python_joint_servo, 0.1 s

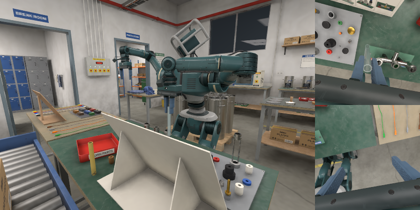R joints 24 131 -11 111 130 -92 9, 285 -437 363, 0 0 -100, 0 -100 0, 110. L joints 105 39 -96 100 -78 91 -119, 459 152 224, 0 -1 -100, 0 -100 1, 17. Torso joints 372. Base. Camera 984 591 395, -70 -68 -20, -70 72 -2
right.servo_j([0.419, 2.278, -0.198, 1.936, 2.276, -1.604, 0.152])
right.gripper.move(0.110)
left.servo_j([1.831, 0.673, -1.679, 1.751, -1.361, 1.584, -2.072])
left.gripper.move(0.017)
torso.move(0.372)
base.move(0.000, 0.000, 0.000)

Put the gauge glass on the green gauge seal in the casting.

right.servo_j([0.420, 2.278, -0.199, 1.936, 2.276, -1.604, 0.152])
left.servo_j([1.842, 0.561, -1.646, 1.784, -1.330, 1.582, -1.925])
left.gripper.move(0.010)
